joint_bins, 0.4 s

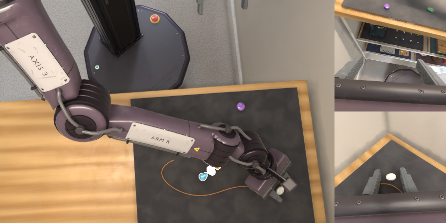R joints 44 13 -64 56 -2 -35 -119, 718 -51 52, 77 11 -63, 15 -99 0, 39. L joints -64 8 11 141 -38 -29 -169, 258 150 108, 55 -40 -73, -53 -85 7, 110. Torso joints 829. Base. Camera 433 -218 840, -9 10 -99, 67 74 2

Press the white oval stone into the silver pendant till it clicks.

130 121 126 113 130 136 128 91 128 128 128 128 128 128 128 255 128 128 128 128
